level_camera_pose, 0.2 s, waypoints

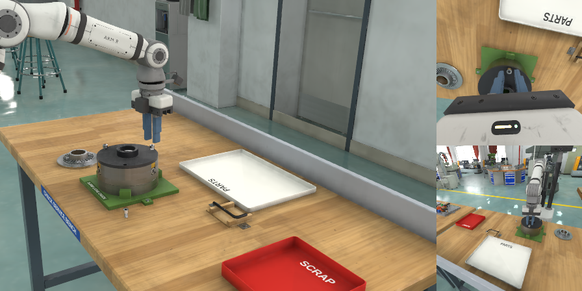R -161 447 1254, 0 100 0, 77 0 -64, 22. Camera 580, 1 35 94, 100 -4 0
R460612564500600500577500436022

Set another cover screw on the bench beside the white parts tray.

R460614564500600500577500436022
